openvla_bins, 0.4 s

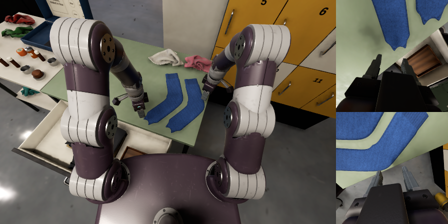R 208 -98 803, -2 43 90, 57 -74 37, 57. L -135 -10 754, 0 49 87, 25 84 -48, 57. Base. Head 0 60. Camera 864, 0 -50 -87

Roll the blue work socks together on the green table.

116 105 145 134 151 177 157 171 135 127 128 117 110 157 128 128 128 128 128
